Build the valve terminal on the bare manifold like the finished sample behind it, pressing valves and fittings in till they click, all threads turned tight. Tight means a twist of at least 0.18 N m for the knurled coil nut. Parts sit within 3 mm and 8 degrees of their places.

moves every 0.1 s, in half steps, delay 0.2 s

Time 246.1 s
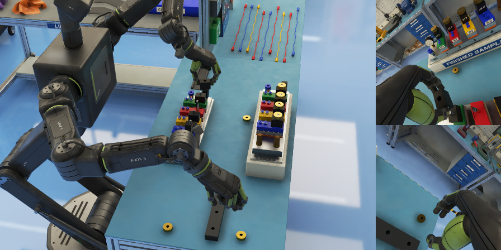C538 R507749476500600500597500478041t515519624i524574625m506575625r490540566l478539559e410716489 L498740610500600500400500500031t515476624i524431625m507430625r490457556l478458551e472679684

L485520481497516501500
L492518494497508501500
hold
L498500504500500500500
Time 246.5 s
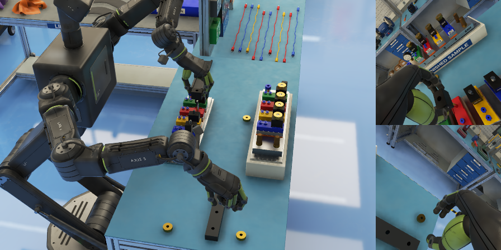C538 R507749476500600500597500477041t515519624i524574625m506575625r490540566l478539559e410717489 L493744602500600500402500520031t515476624i524431625m507430625r490457556l478458551e474681682

hold
L499498502
hold
L501500507500498500500
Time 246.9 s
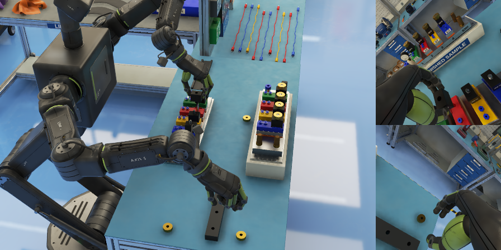C538 R507749476500600500597500477041t515519624i524574625m506575625r490540566l478539559e410717489 L493745602500600500402500520031t515476624i524431625m507430625r490457556l478458551e474682682

L502502510500494500500
L500504509
L497508505
L498510504
L499510502t503483496
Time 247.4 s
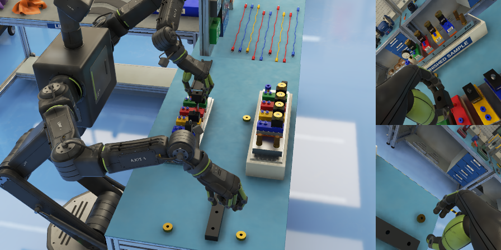C538 R507749476500600500597500477041t515519624i524574625m506575625r490540566l478539559e410717489 L494746603500600500402500518031t515476624i524431625m507430625r490457556l478458551e474682682

L499508502
L499508502
L498508504
L496510503
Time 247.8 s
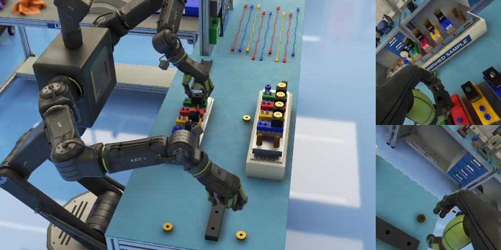C538 R507749476500600500597500477041t515519624i524574625m506575625r490540566l478539559e410717489 L494749603500600500402500518031t516476624i524430625m507430625r490457556l478458551e475683682

L497510501
L499508502
L499508502
L497510501
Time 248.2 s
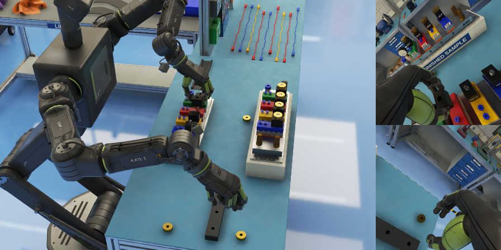C538 R507749476500600500597500477041t515519624i524574625m506575625r490540566l478539559e410717489 L494751603500600500402500518031t516476624i524430625m507430625r490457556l478458551e476684681

L496510503
L496508503
L497508501
L497510501
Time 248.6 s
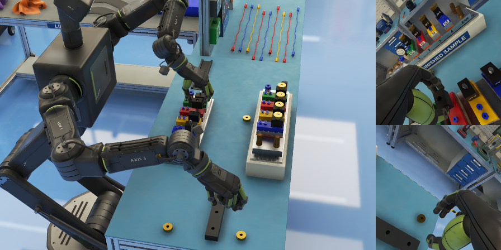C538 R507749476500600500597500477041t515519624i524574625m506575625r490540566l478539559e410717489 L494754603500600500402500518031t516476624i524430625m507430625r490457556l478458551e477686681

L497510501
L497510501
L497510501
L497510501498500499500e502500496
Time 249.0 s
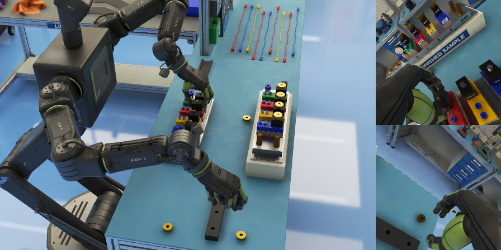C538 R507749476500600500597500477041t515519624i524574625m506575625r490540566l478539559e410717489 L494756603500600500402500518031t515476624i524430625m507430625r490457556l478458551e477687680

L497510501
L497508501
L499498502
hold
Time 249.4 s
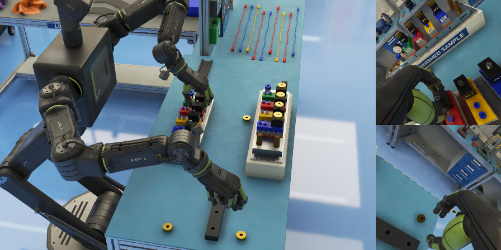C538 R507749476500600500597500477041t515519624i524574625m506575625r490540566l478539559e410716489 L494758603501600499402501518031t515476624i524431625m507430625r490457556l478458551e478687680

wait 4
L497498501t502484496i499508498m499507498
Lt501492498i500504499m500503499
Lt500501500i500499500m501500500
Lt500502500i500498500m500498500
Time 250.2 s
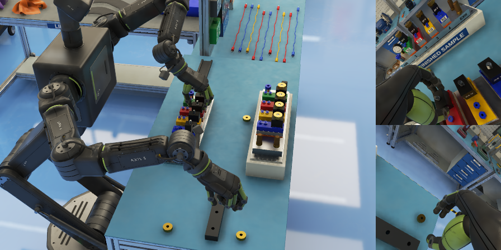C538 R507749476500600500597500477041t515519624i524574625m506575625r490540566l478539559e410716489 L494758603501600500402501518031t515476624i524430625m506430625r490457556l478458551e478687680

Lt500504500i500496500m500496500
Lt501507500i500492500m500493500r500501502l500501502
Lt500506500m500493500r500501504l500501503
Li500496500m500496500r500503505l501502506
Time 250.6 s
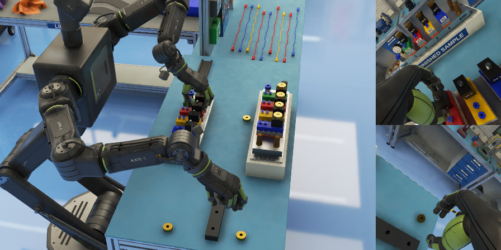C538 R507749476500600500597500477041t515519624i524574625m506575625r490540566l478539559e410716489 L493758603500600499402501518040t515481624i524426625m506426625r490457556l478459551e478687680

Lt500501500r500501506l500500504
Lr500500504l500501502
Lr500499503l500500502
Lr500500502
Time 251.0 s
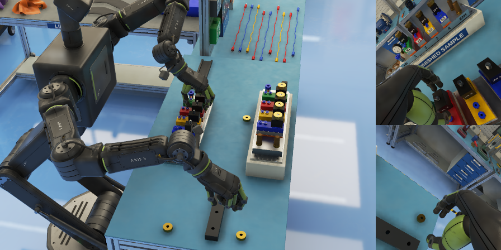C538 R507749476500600500597500477041t515519624i524574625m506575625r490540566l478539559e410716489 L493758603500600500402501518048t515484624i524422625m507422625r490459563l478460556e478687680

Lt500499500i500501500m500501500r500501503l501501503
L499484502t500493500i500504500m500503500r500501502
L499462502t502473495i499513498m499513497r500500499l501500500
L508444506t500489499i499506499m500505499r500500499l500499500
L521436512t502474492i498515497m499515496r500500498l500499498
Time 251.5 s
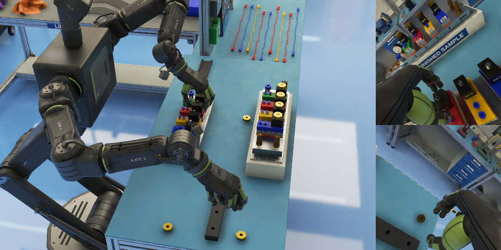C538 R507749476500600500597500477041t515519624i524574625m506575625r490540566l478539559e410716489 L494756603500600500402500518042t515481624i524424625m506424625r490460566l479461559e477685681

L542436523t499514502i501495501m500495502r500500501l500500501
L565438532502502501500i501494501
L582444538e491500536
L592454543e496506531
